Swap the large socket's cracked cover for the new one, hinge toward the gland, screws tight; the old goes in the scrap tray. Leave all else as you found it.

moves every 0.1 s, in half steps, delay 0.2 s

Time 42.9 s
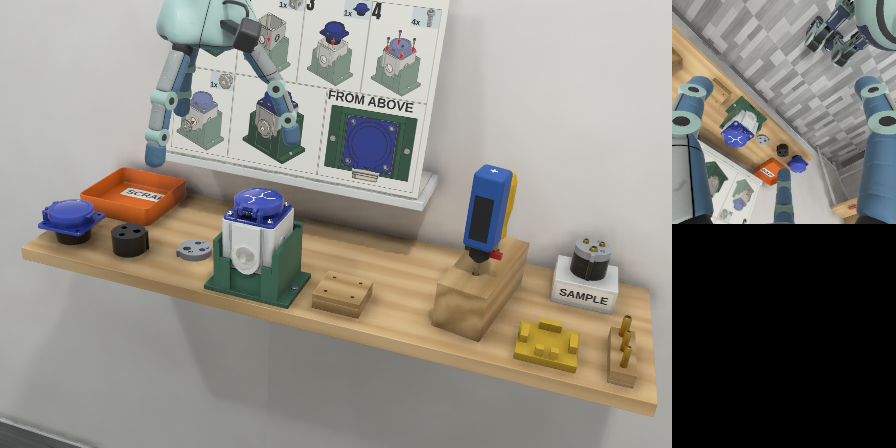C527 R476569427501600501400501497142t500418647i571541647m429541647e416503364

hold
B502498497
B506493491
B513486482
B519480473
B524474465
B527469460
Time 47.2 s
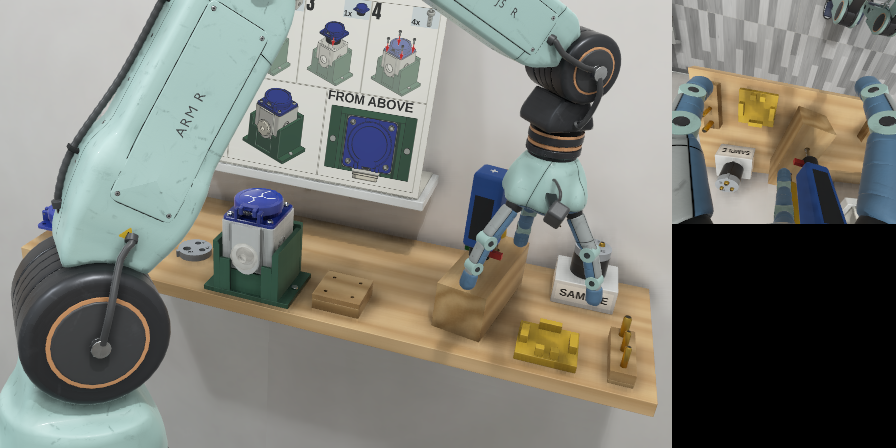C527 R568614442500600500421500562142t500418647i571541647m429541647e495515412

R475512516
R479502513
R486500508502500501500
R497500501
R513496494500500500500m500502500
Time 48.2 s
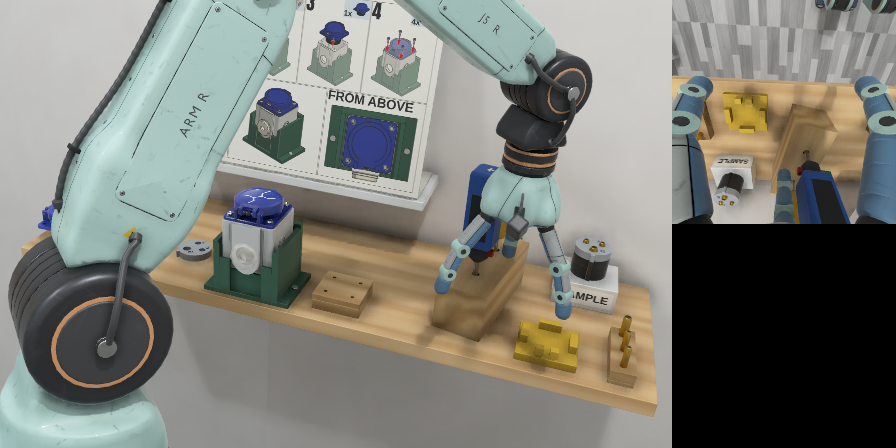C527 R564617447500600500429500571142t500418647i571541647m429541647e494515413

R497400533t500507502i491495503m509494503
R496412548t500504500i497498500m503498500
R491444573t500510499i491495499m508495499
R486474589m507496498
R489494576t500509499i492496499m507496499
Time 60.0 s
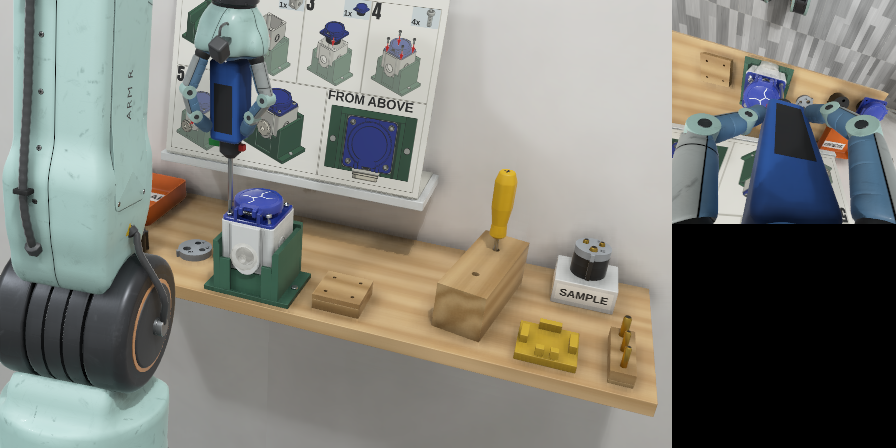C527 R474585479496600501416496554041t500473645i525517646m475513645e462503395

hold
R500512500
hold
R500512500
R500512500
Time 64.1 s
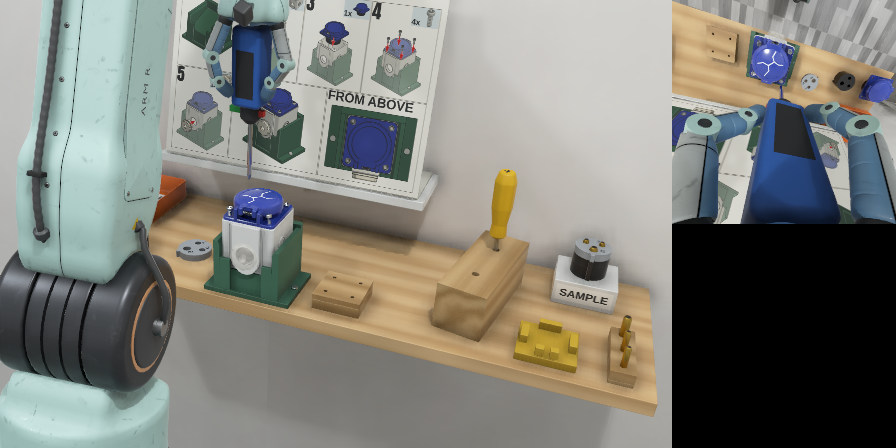C527 R479577493496600501416496554041t500473646i525517646m475512646e464506408

R499528497
R501524498
R500518500
R500514500
hold
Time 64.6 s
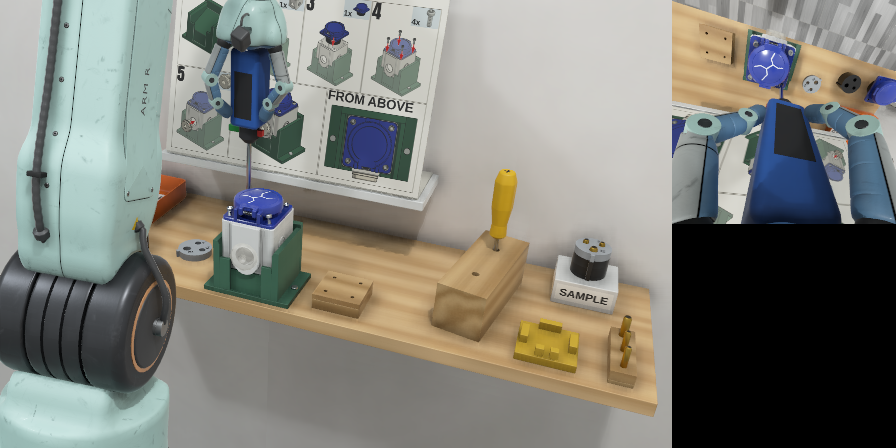C527 R478584493496600502416496554041t500473645i525517646m475512646e464506408

hold
hold
R499510502
hold
hold
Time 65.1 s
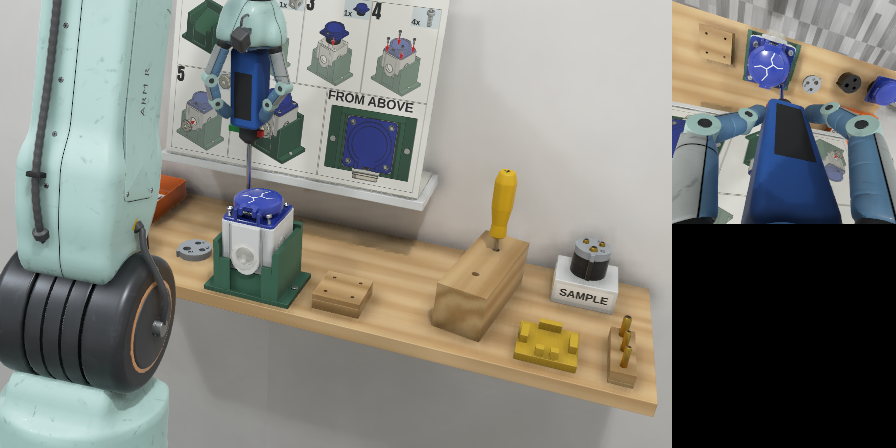C527 R478584493496600502416496554041t500473645i525517646m475512646e464506408

R500510500
hold
R502510501
hold
R500510500
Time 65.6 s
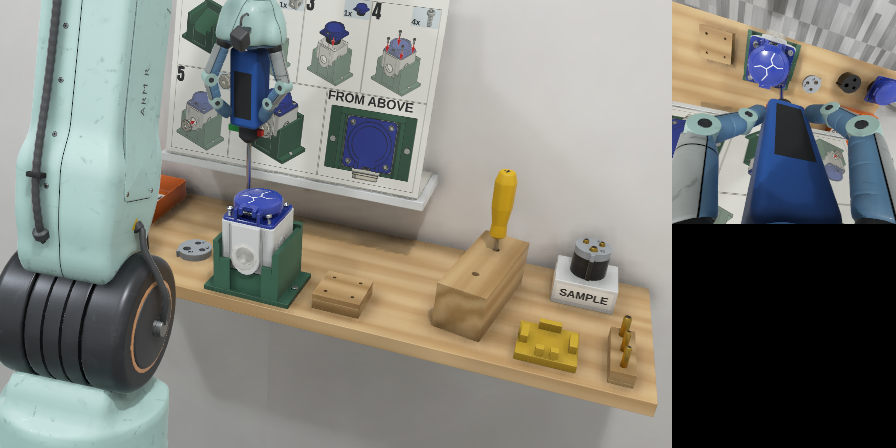C527 R478584493496600502416496554041t500473645i525517646m475512646e464506408

R500510500
R499510502
Rm533485481
R500510500
R500510500
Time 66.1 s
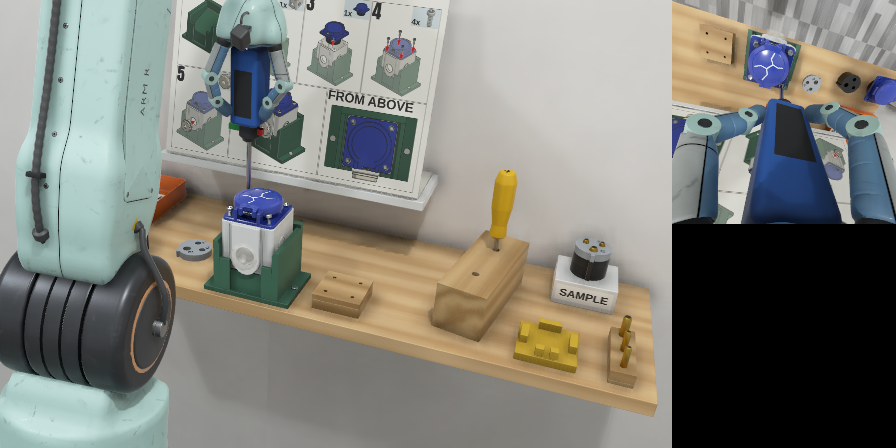C527 R478584493496600502416496554041t500473645i525517646m475512646e464506408

hold
hold
R502510501
hold
hold
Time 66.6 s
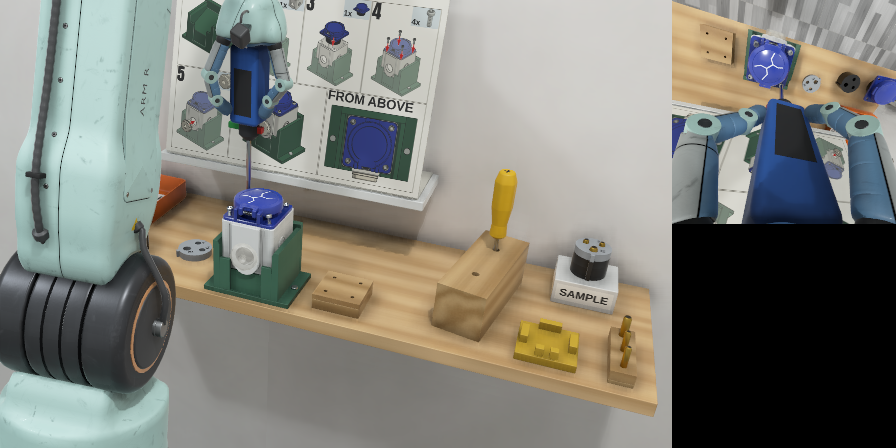C527 R478583492496600502416496554041t500473645i525517646m475513646e464506407

R499512502
hold
hold
hold
Rm532484481
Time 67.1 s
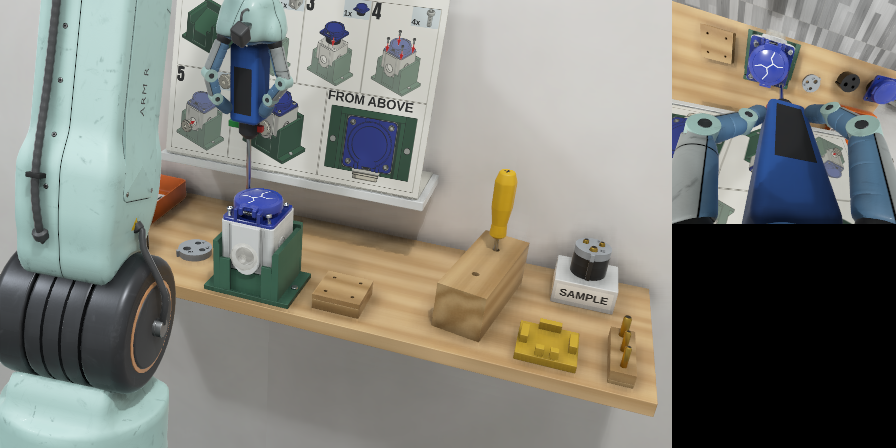C527 R478583493496600502416496554041t500473645i525517646m475513645e464506408

R500512500
R500502500
R502490501
R513474498
R528464491
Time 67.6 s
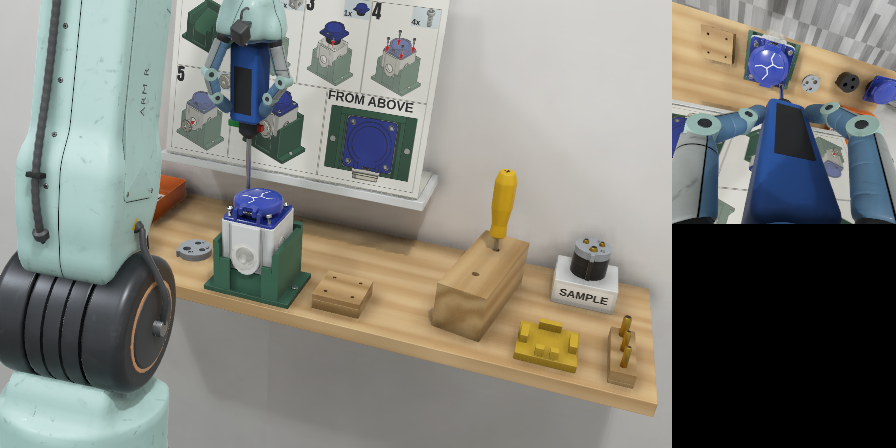C527 R478582493496600502416496554041t500473645i525517646m475512646e464506407

R548474484
R561488482
R551496483
R535498487
R517498494
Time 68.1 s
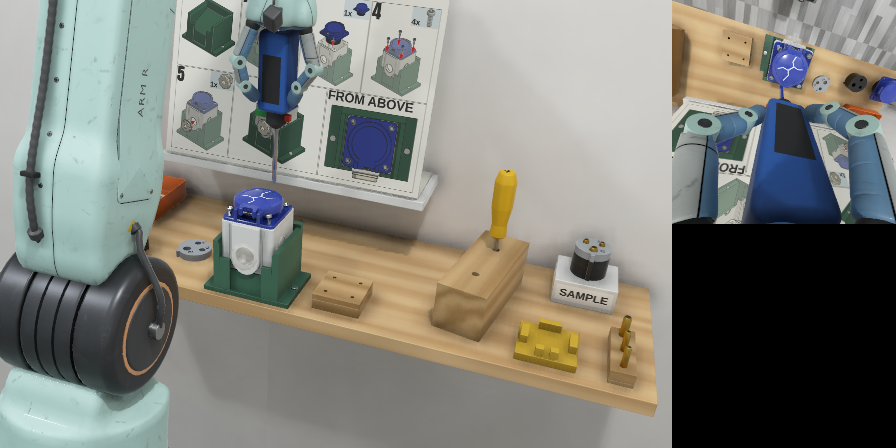C527 R489577489496600502416496554041t500473645i525517646m475512646e465506406

hold
hold
hold
hold
hold
R498498499
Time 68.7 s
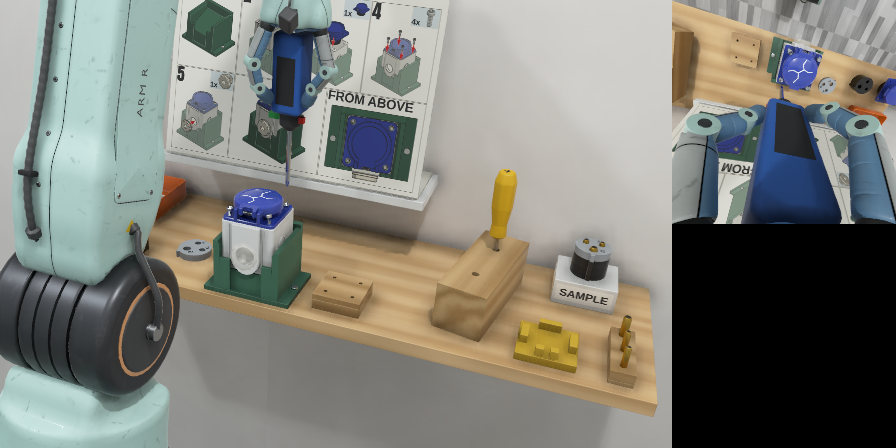C527 R493577488496600502416496554041t500473645i525517646m475512646e466506406

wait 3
R501514498
R501528498
R500532500502500501500
R500530500
R500524500
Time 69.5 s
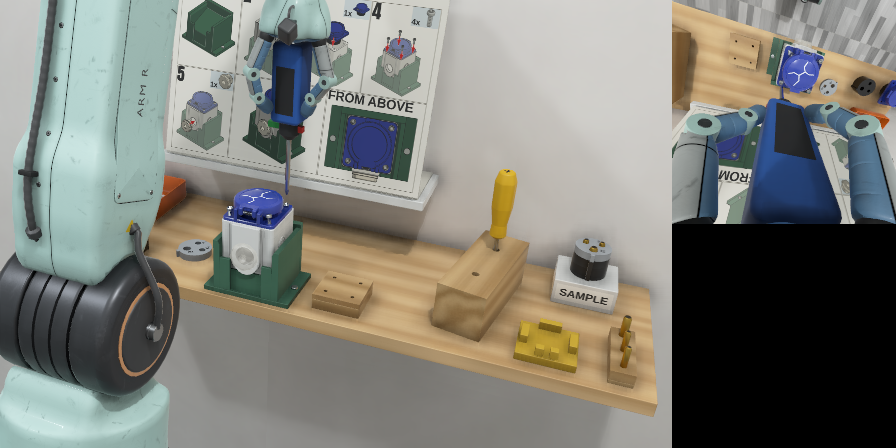C527 R492581488496600502416496554041t500473645i525517646m475512646e466506406

R499518497
R500518500
hold
R501516503
hold
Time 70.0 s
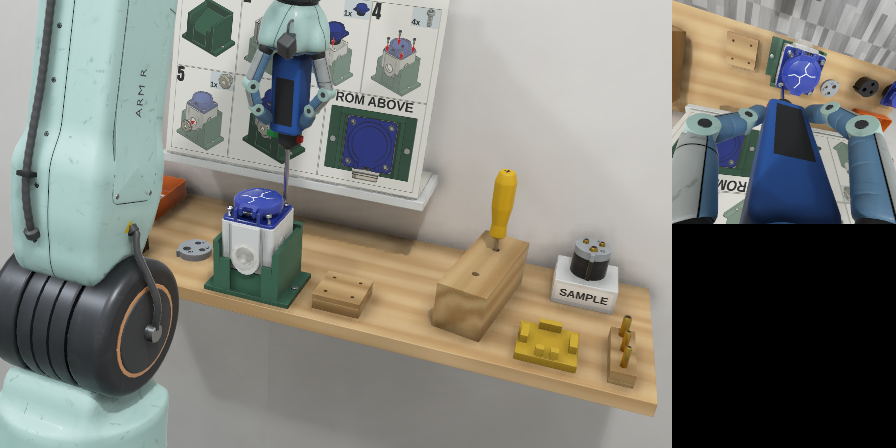C527 R492584488496600503416495554041t500473645i525517646m475512645e466506406

hold
hold
R499516502
hold
R501516503
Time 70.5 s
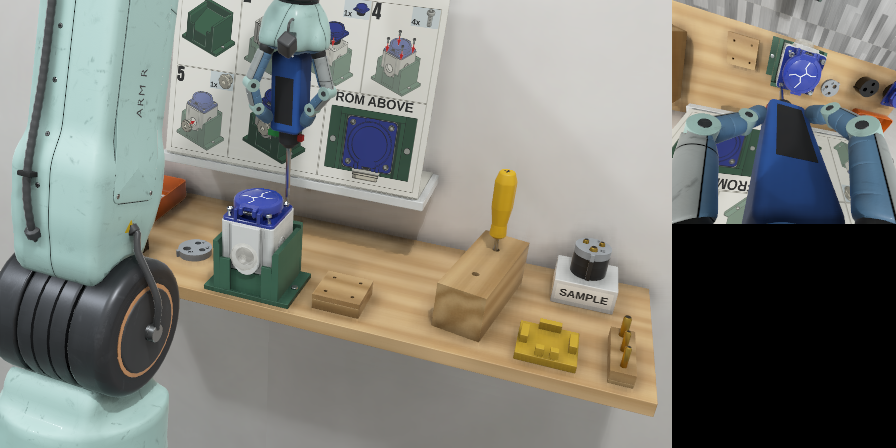C527 R492584488496600503416495554041t500474645i525518646m474512645e466506406

R501516503
hold
R500516500
hold
R501516503
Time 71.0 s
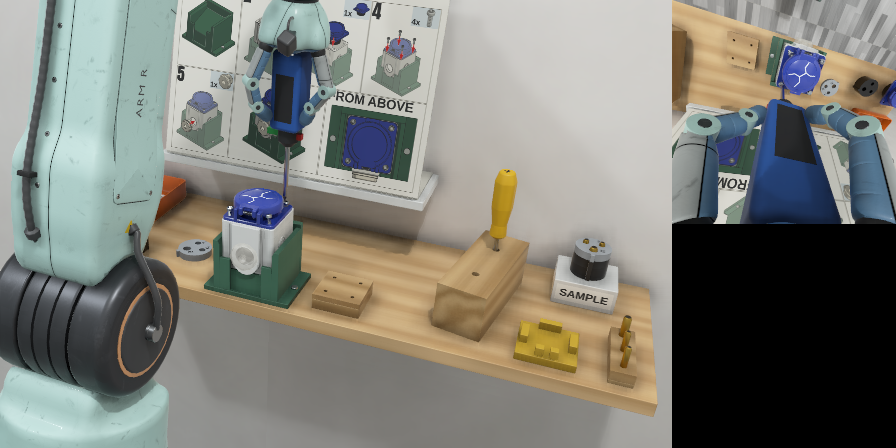C527 R492583488496600503416495554041t500474645i525518646m474512645e466506406

hold
hold
R500516500
hold
hold
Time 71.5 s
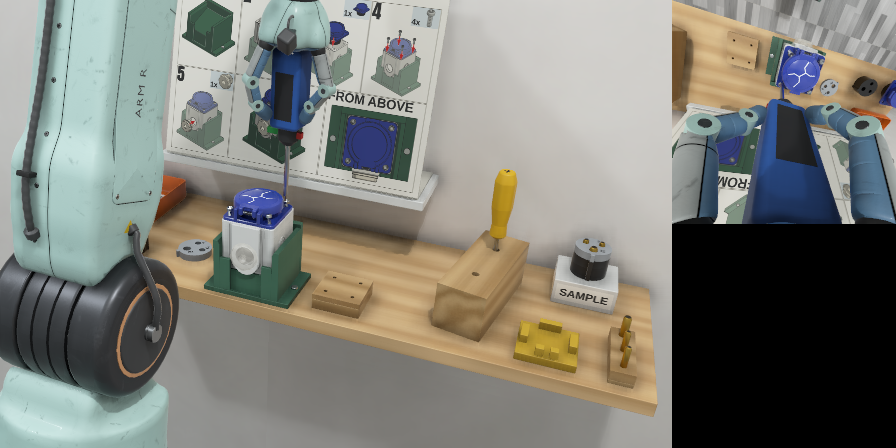C527 R492583488496600503416495554041t500474645i525518646m474512645e466506406

R499518502
hold
R501518503
hold
hold
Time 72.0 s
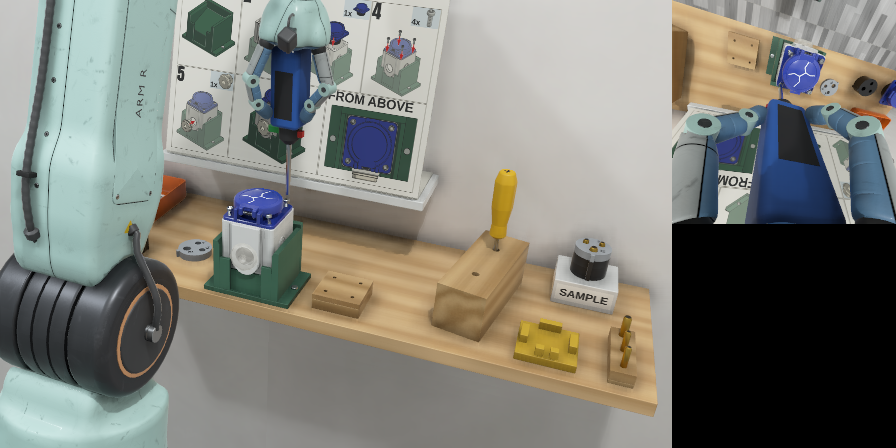C527 R493582488496600503416495554041t500474645i524518646m474512645e466506406

hold
hold
hold
R500502500
R503486499
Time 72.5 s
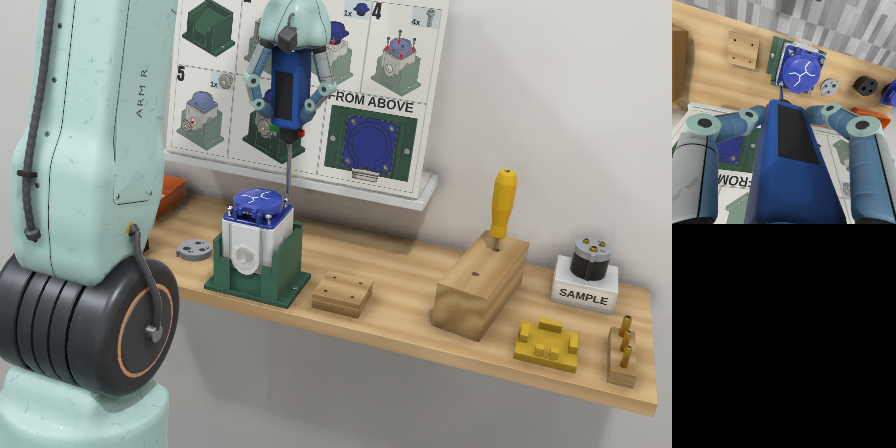C527 R493582488496600503416495554041t500474645i524518645m474512645e466506406

R514466499
R530452492
R561472482
R589498477
R602512475
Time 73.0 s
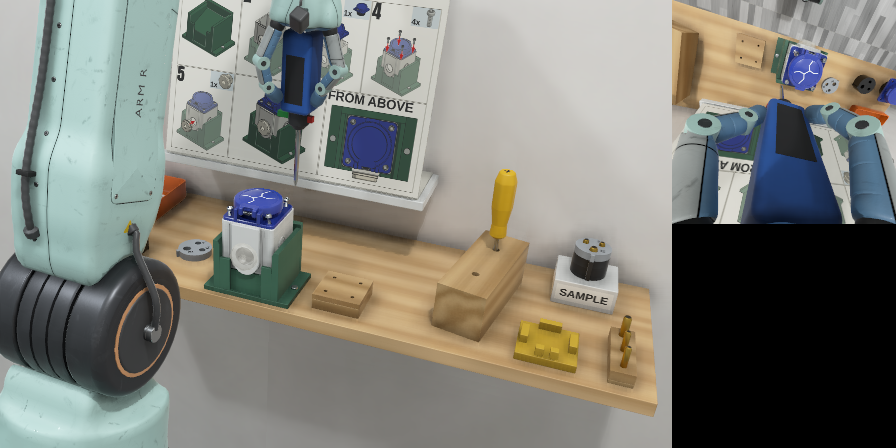C527 R497575487496600503416495554041t500473645i525518646m474512645e466505405

R605514472
R604514471
R604514471
R605514472
R605514472
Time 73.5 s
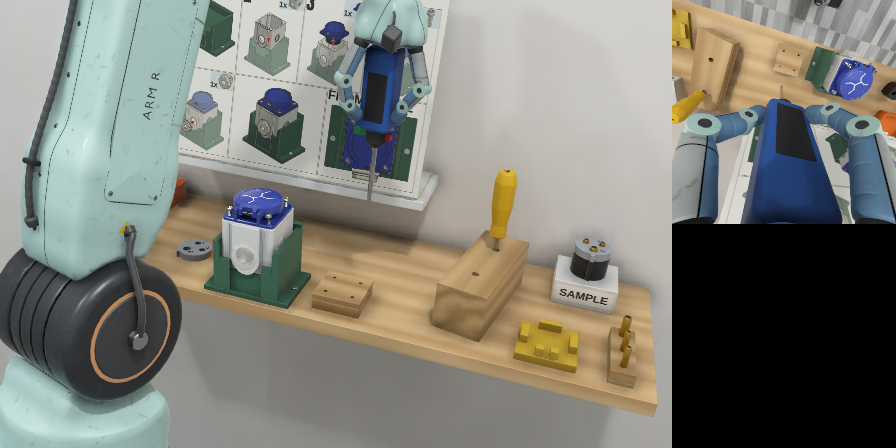C527 R525579480496600503416495554041t500473645i525518646m474512645e472508410

R605514472
R603518473
R589530477
R571542480
R542544487
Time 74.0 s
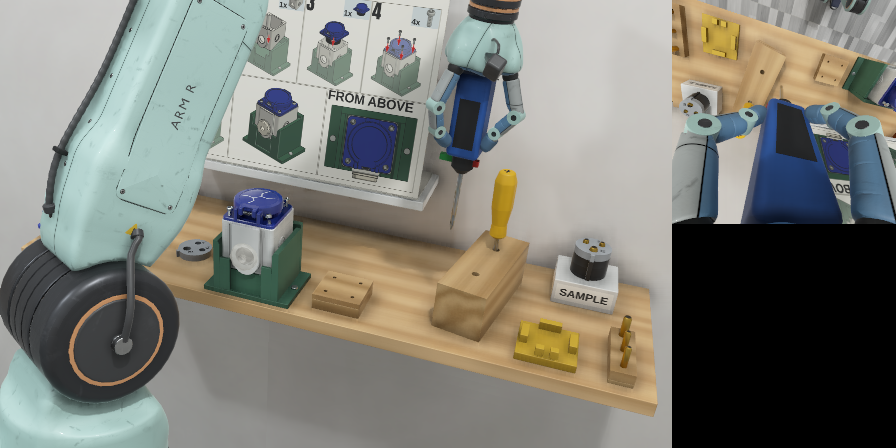C527 R553583472496600502416495554041t500473645i525518646m474512645e487514416

R515538495
R498522499
hold
R499498502
hold
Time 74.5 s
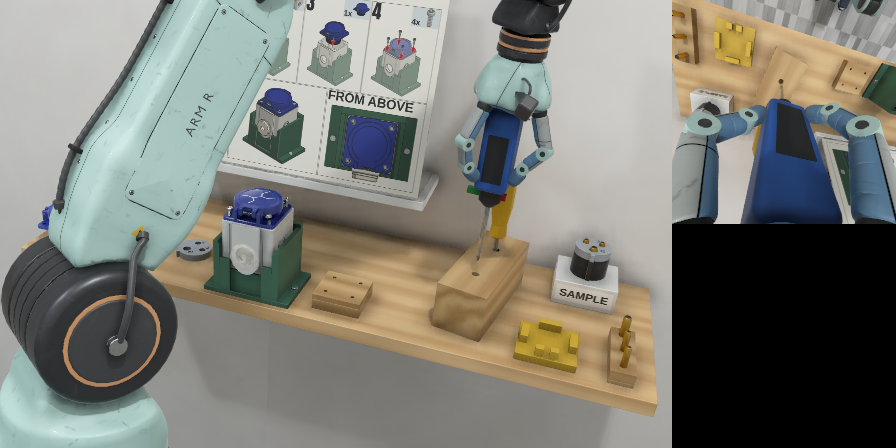C527 R560593470496600502416496554041t500473645i525518646m474512645e493517418

R500500500
R499508497502500501500
R502516497504500500500
R502522497
R499524497
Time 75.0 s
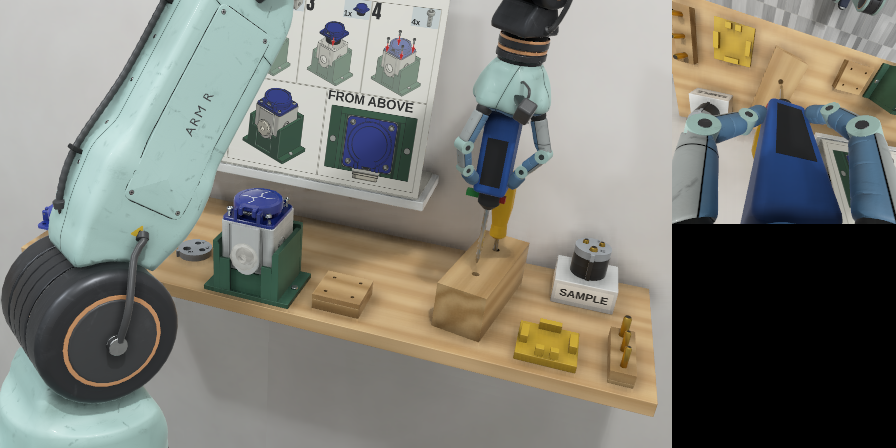C527 R560594470496600503416495554041t500473645i525518646m474512645e493517418

R498530499
R500538500
R500546500
R500562500
R501576503
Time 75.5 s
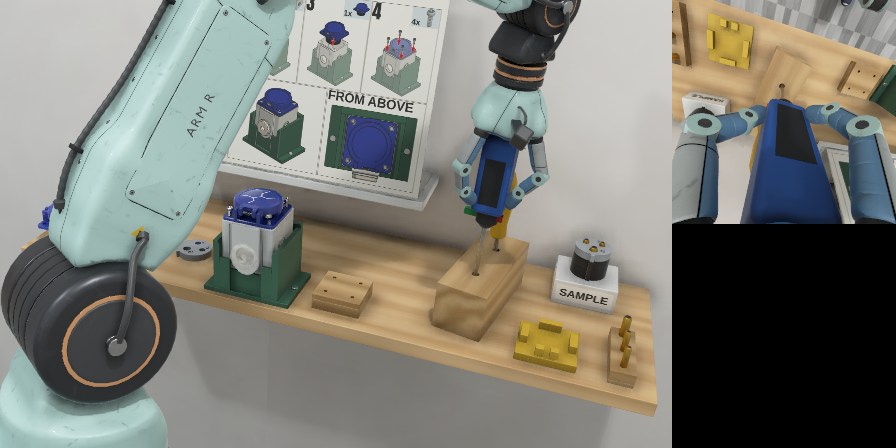C527 R560601470497600505416495554041t500474645i525518645m474512645e494518419

R504552505
R498514499
hold
hold
hold
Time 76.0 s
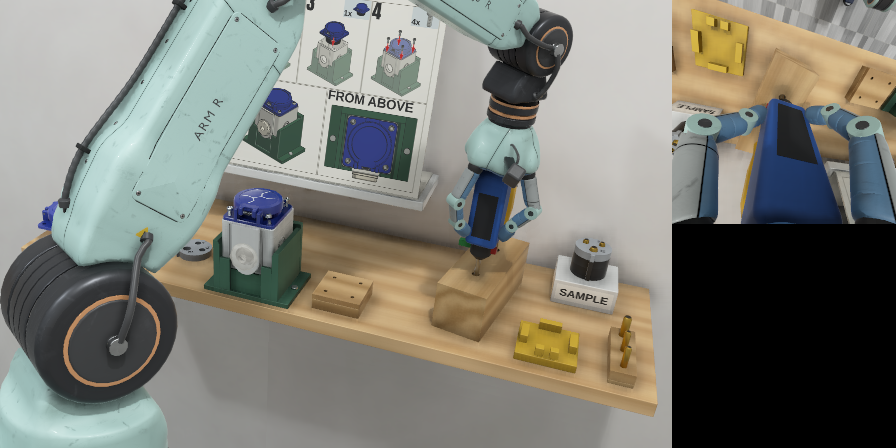C527 R560612470496600504416495554041t500474645i524518646m474511645e496520421

R501500498t500519492i474483487m525488488
R499500497t500506498i491494497m509496497
R498500495t500499500i501500500m499500500
R499496493t500497500i503501500m498502500
R498482495t500495500i504502500m496502500
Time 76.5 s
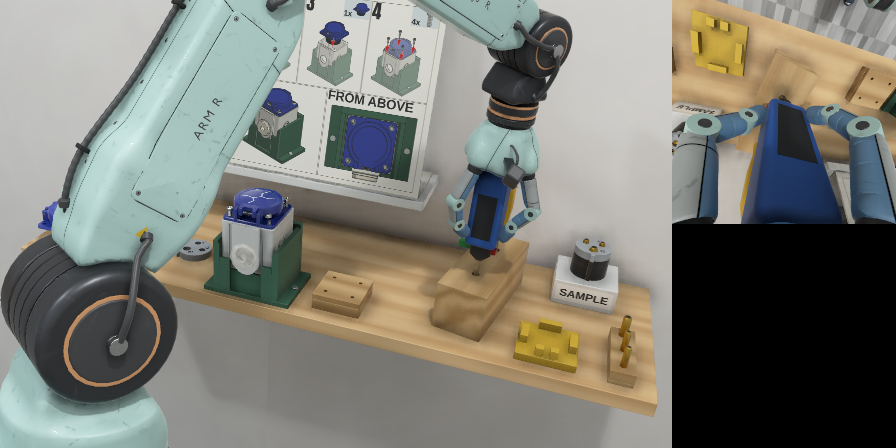C527 R560613470496600504416495554042t500473645i525519646m473512646e496520421

R499464497t500489501i509502500m494506500
R500438500i508501500m494507500
R500414500i505500500m496506500
R500398500t500497500i502499500m499503500
R494404503499498502500
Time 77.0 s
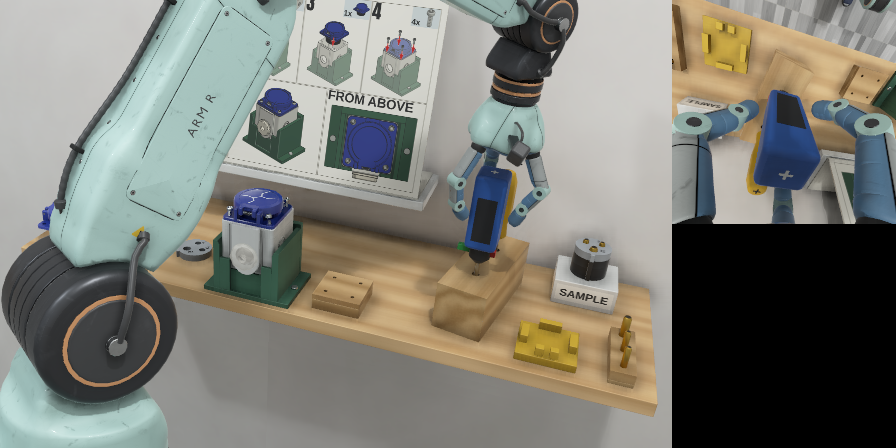C527 R560602469496600504416495554062t500462646i533521646m465518646e494518419

R463436513496490500500t500499500
R426476525493484496500t500505500i495497500m504498500
R403502533493480496500t500511500i490494500m510495500
R398512534491478495500t500511500i490494500m510494500
R399516532491478495500t500511500i490494500m509494500
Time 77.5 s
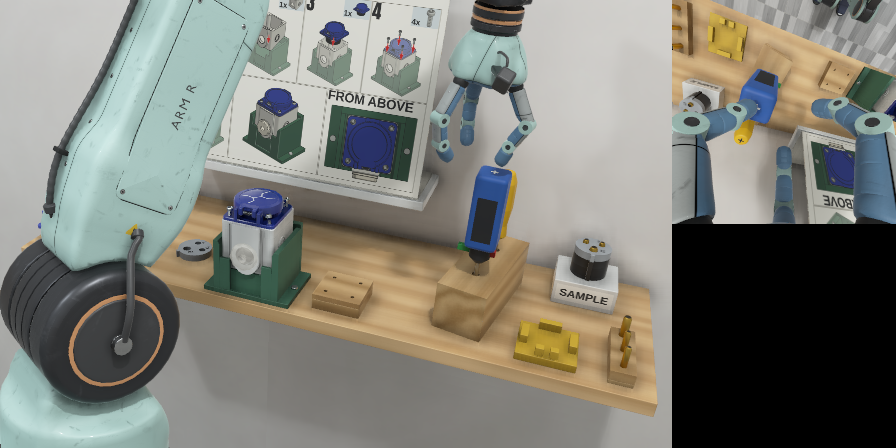C527 R550586472498600501412498547060t500463646i532519646m466519646e487514416

R402518532491478495500t500511500i490494500m509494500
R399520532490478497500t500511500i490494500m509495500
R401522533492480498500t500507500i491495500m510495500
R403524533492480498500t500504500i496497500m504498500
R404526531490480497500t500503500i497498500m504498500
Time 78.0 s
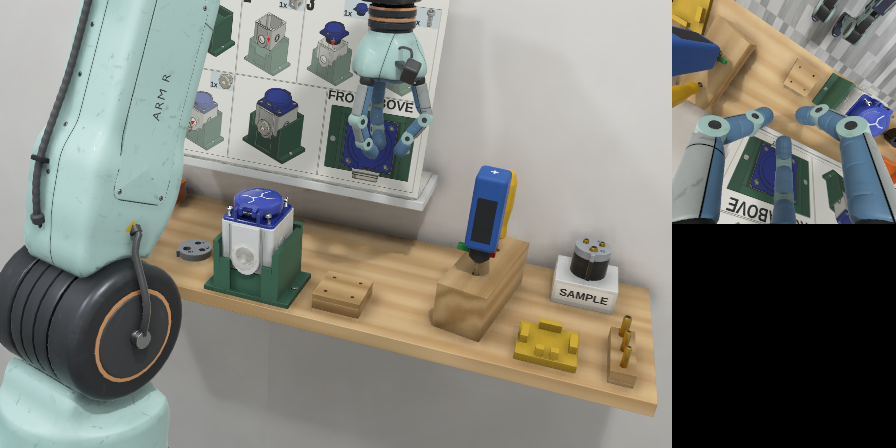C527 R522591481504600493404506528025t500481646i518510647m481511646e474510414

R403530533489480499500t500502499i497498498m502499499
R402532532489480499500t500508496i489494494m510494495
R406532532491480500500t500502499i496498498m503498499
R407534530491480500500t500506497i492495496m508495496
R410538529491482500500t500508496i490494494m511494494
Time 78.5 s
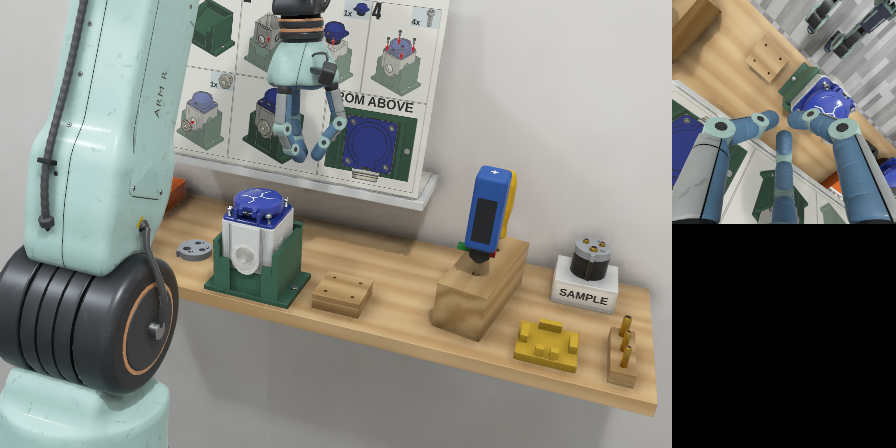C527 R496598489509598485401511509008t500487644i509505644m489506644e469510418

R421540526492484498500t500495502i505503503m496503502
R452540516496490500500t500498501i501501501m499501501
R481536505t500494503i508505504m494504504
R500522500t500498502
hold
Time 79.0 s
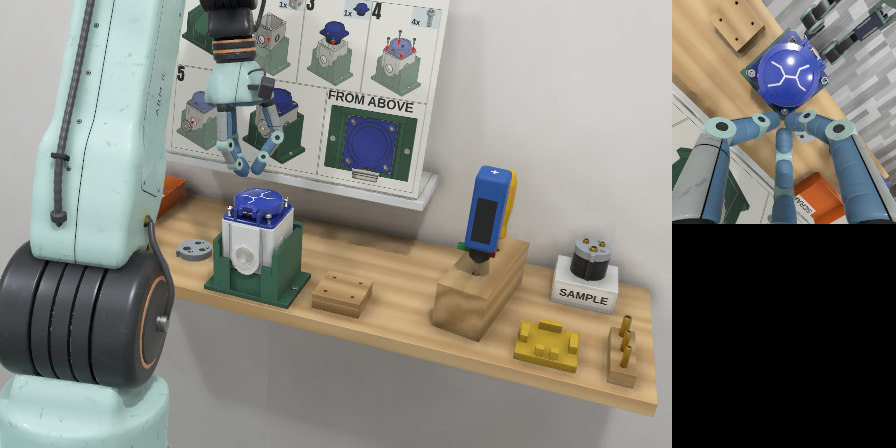C527 R477609495513597479401513494006t500487644i508505644m490506644e464514428

Rt500499501
hold
R500502500
R500512500
R498522499
R500524500
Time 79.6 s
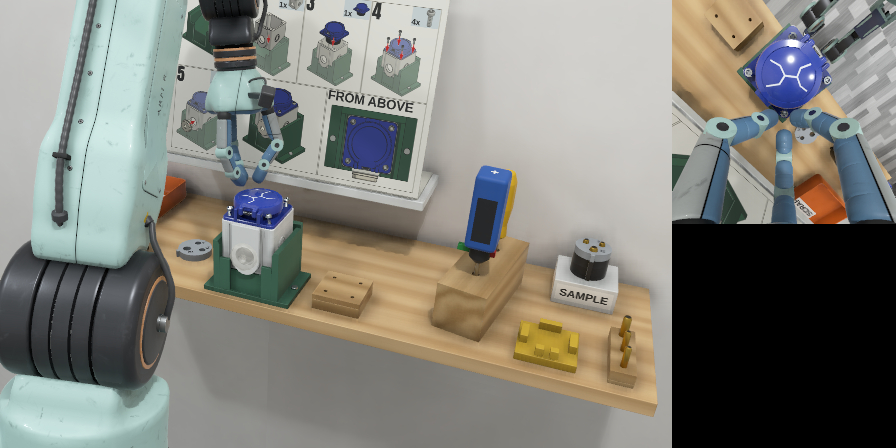C527 R477611495513597480401512495014t500485647i513508646m487508646e464515429

R500520500
R500510500
R500504500
hold
R500500500t500502499i498499499m502499499
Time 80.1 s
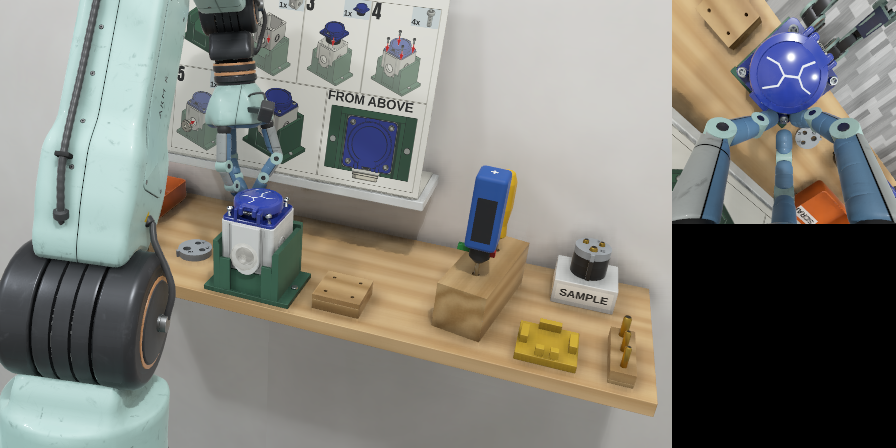C527 R477616495513597480401512495015t500485646i513508646m487508646e464516430

hold
hold
hold
hold
hold
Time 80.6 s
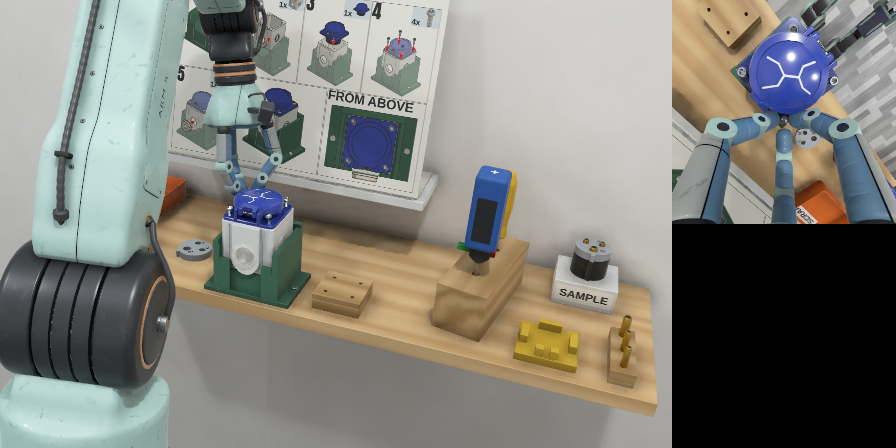C527 R477616495513597480401512495011t500486646i512507645m489507645e464516430

hold
hold
hold
hold
R500498500
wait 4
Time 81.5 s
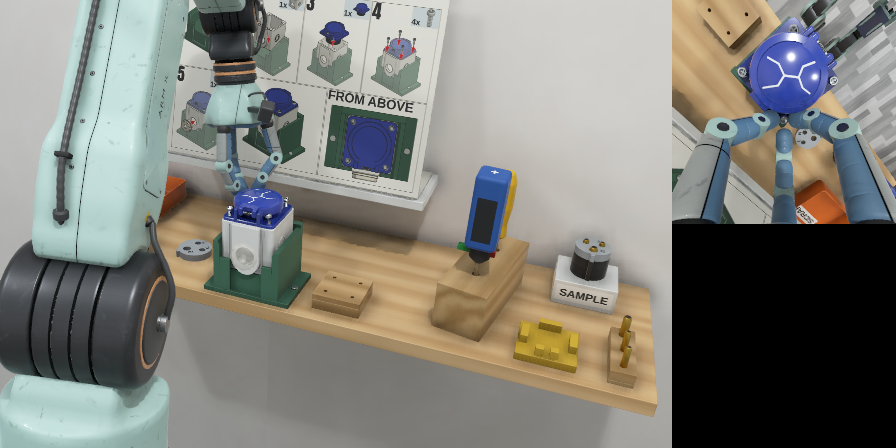C527 R477615495513597480401512495011t500486646i512507645m489507645e464516430

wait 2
R500490500
R500478500
R505460498500502500500
R516448495500508500500
R549452486500528500500
R582466477500546500500
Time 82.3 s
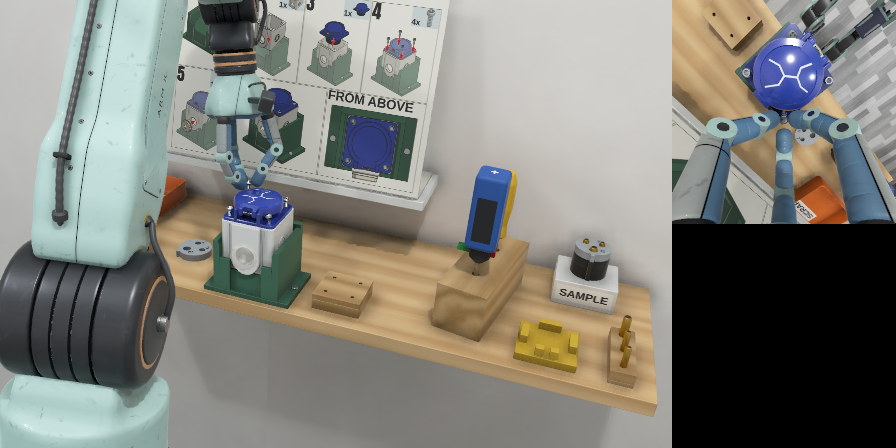C527 R477611495513597480401512495011t500486646i512507645m489507645e464515428

R595502474500552500500
R594538473501552498500
R587562476501548498500
R582568477501544498500
R580572476503544499500
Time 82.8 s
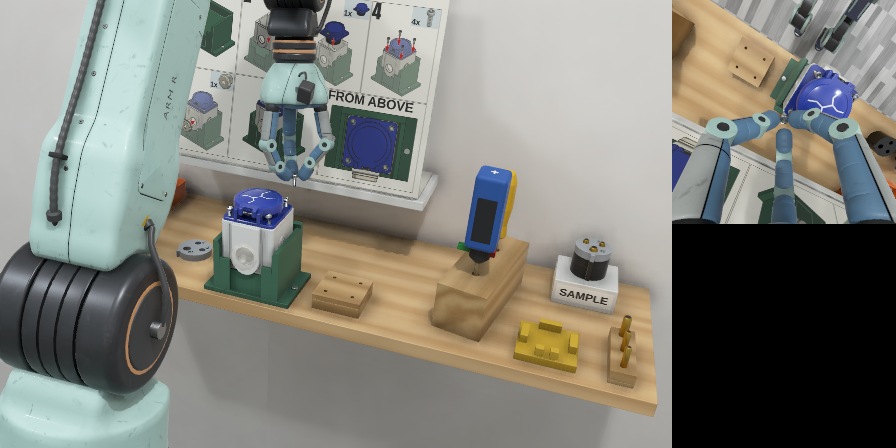C527 R497607489504597477406511533011t500486646i512507645m489507645e471515426

R578572475503544499500
R569570479501538498500
R557568484501532498500
R533556491500518500500
R509544496500506500500
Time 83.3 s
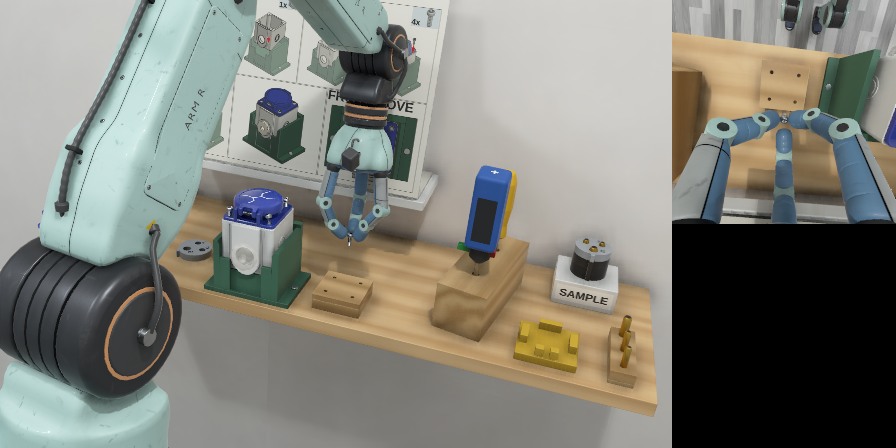C527 R518627483495598479427511567011t500486646i512507645m489507645e483522433

R500524500
hold
hold
hold
R496502495
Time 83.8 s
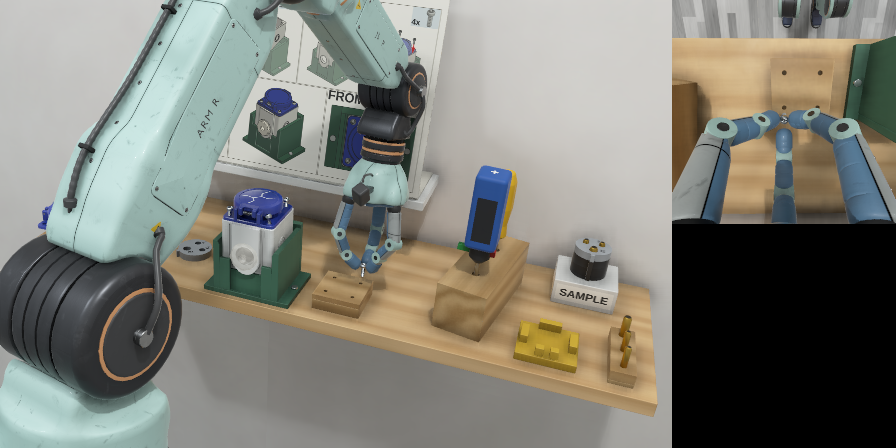C527 R522636482493598479432511573011t500486646i512507645m489507645e487526436

R496504491
R498504492
R499504497
R500504500
R500506500
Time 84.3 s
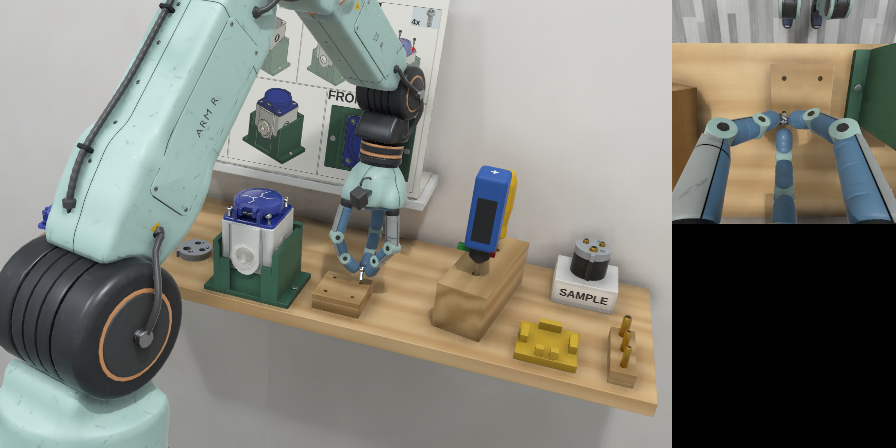C527 R522637481493598479432511573011t500486646i512507645m489507645e487525435

R500506500
R500506500
R500504500
hold
hold
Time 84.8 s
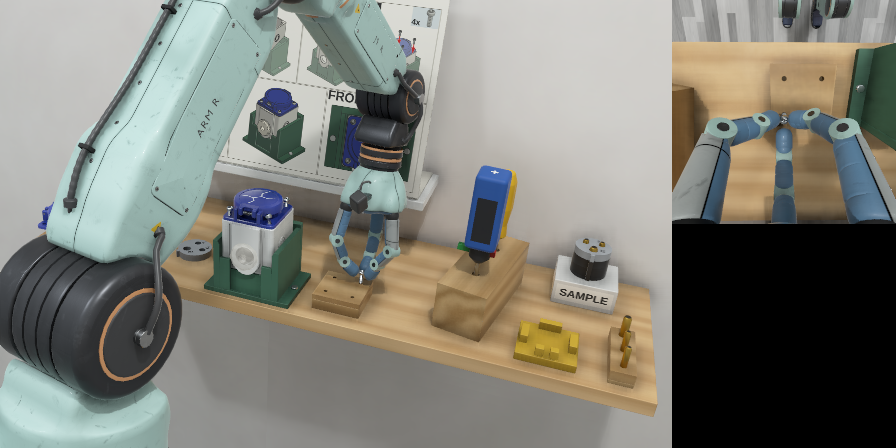C527 R522638481493598479432511573011t500486646i512507645m489507645e487526436

R500502500
R500506500
hold
hold
hold
hold
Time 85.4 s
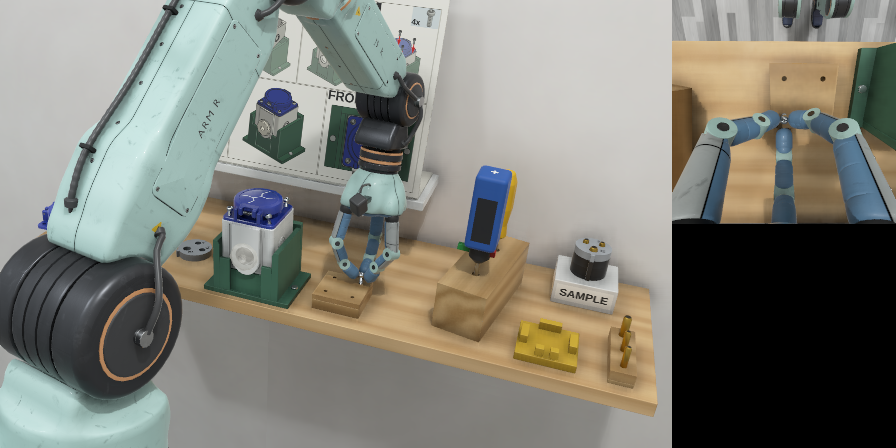C527 R522639481493598479432511573011t500486646i512507645m489507645e488526436

Rt500498501i502501501m498501501
Rt500495501i504502501m495503501
Rt500495501i505503501
Rm496502501
Rt500498500
hold
R500496500
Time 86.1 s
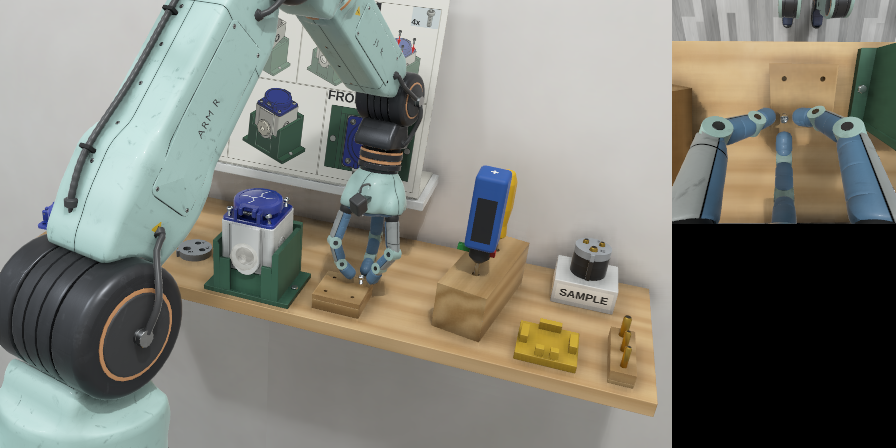C527 R522639481493598479432511573021t500481647i516510646m484509647e488526436

R500492500
R500486500
R498478499
R497468501
R483456497500494500500t500502499i498499499m503499499
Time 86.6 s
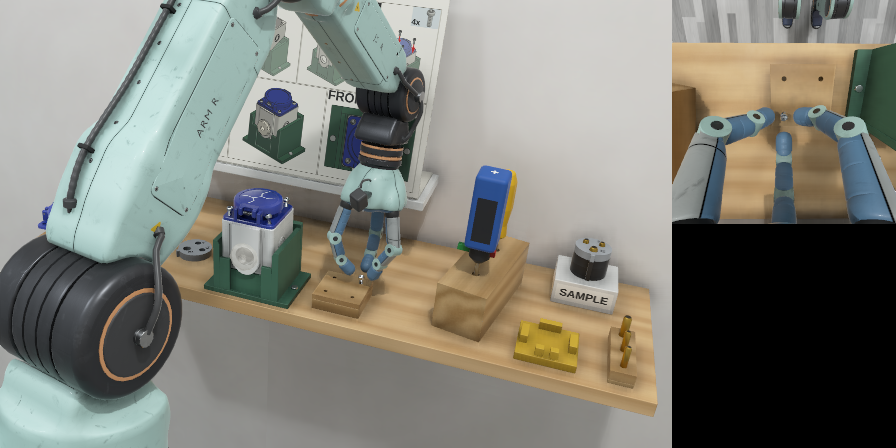C527 R522637481493598479432511573023t500480647i517510646m484509647e487525435

R459442491500484500500i497498499m504498498
R440432484500476500500t500501500i499499500m502499499
R429424483500472500500t500501500i499499500m502499499
R425422483500470500500
R422426483500468500500t500501500i499499500m501499500
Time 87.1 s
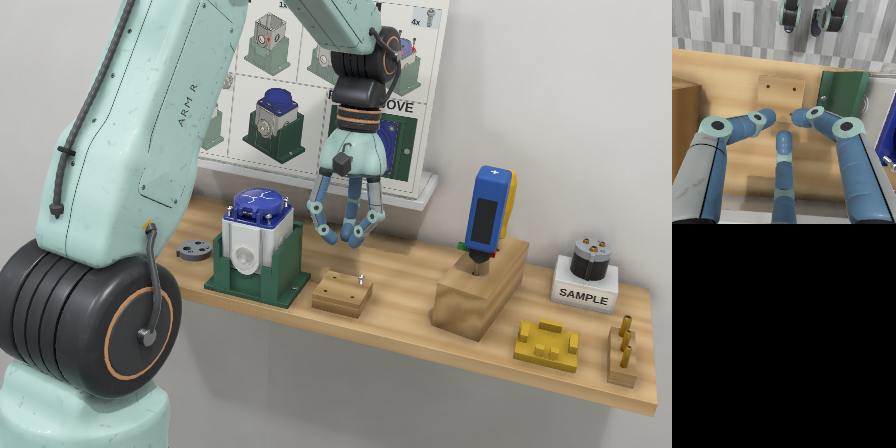C527 R512622479496598479423511563018t500482646i515509646m486508646e480518428

R430440486497456501500m500500501
R448462491497438501500t500501500i498499500m500499500
R464480495497426501500t500502501i499500501m500500501
R471490498500422500500t500501499i498499499m502499499
R475494500500422500500t500499500i500501500m499501500
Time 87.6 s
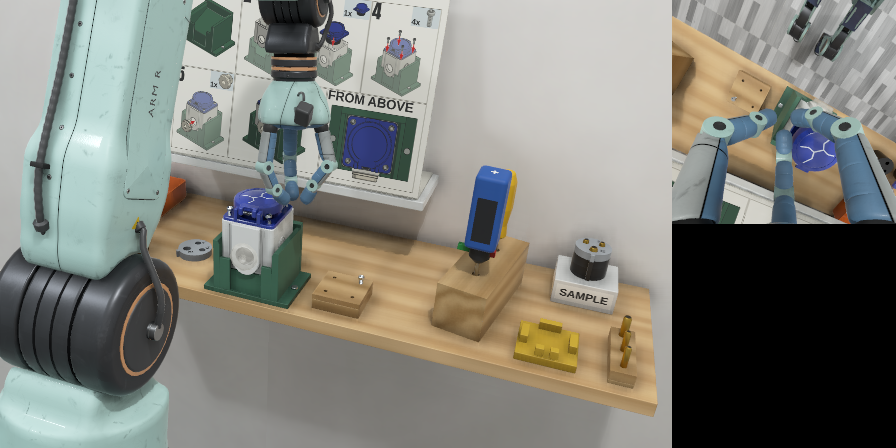C527 R495607475507598479404512524016t500483646i514508646m487507646e468508414

R475498500500422500500t500501500i499500500
R477502501498424499500t500501501i500500501m499501501
R478502499498424499500m500500501
R478504499500422500500
R478504499500422500500
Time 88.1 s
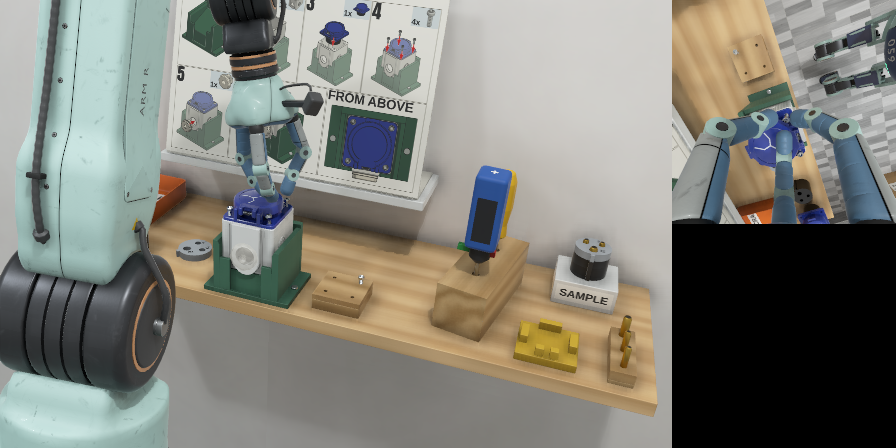C527 R488606475520597488412513454015t500485647i513508647m486508646e464506407

R477502501500422500500
R474500501500422500500
R460498505500426500500
R435496514500428500500
R438506516500446500500
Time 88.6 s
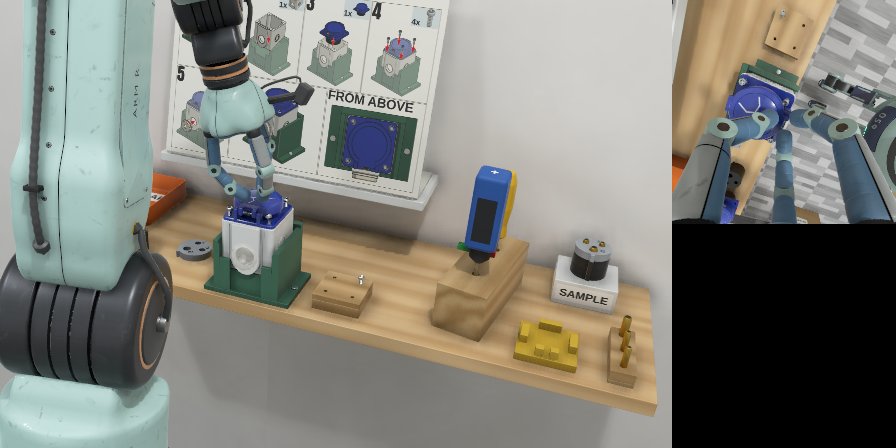C527 R482607476524597505466513407014t500485647i513508647m487508647e462503398

R466524508500474500500
R492526502
R500514500
hold
hold
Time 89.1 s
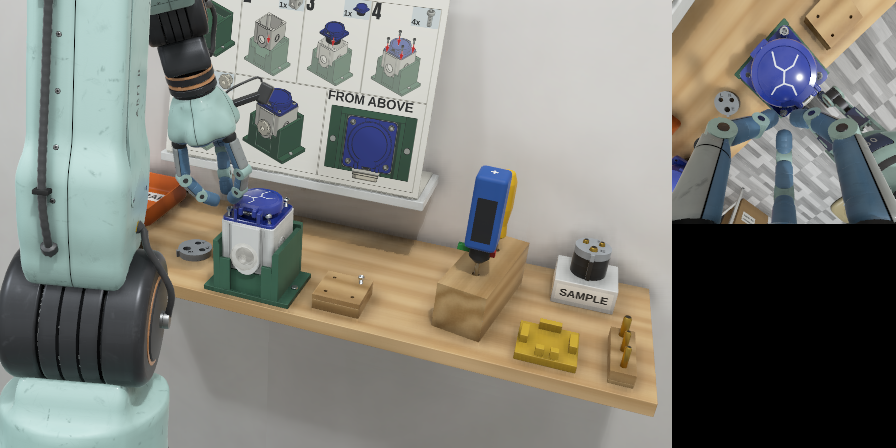C527 R472610478522597512497513401014t500485647i513508647m487508647e462503397

hold
R501512503
R501522503497500501500
R499524502
R499520502
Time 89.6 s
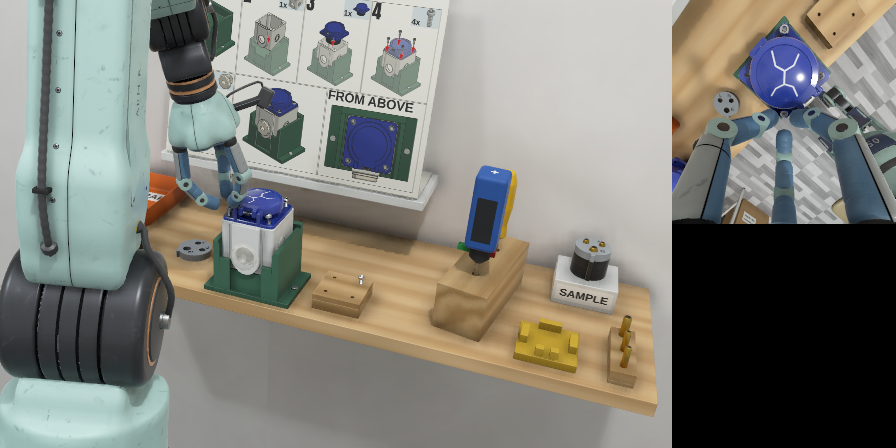C527 R472612478522597512497513401014t500485647i513508647m487508647e462503398

R500512500
hold
hold
Rt500501500i499499500m501499500
Rt500503499i497498499m503498499
Rt500504500i497498500m503498500
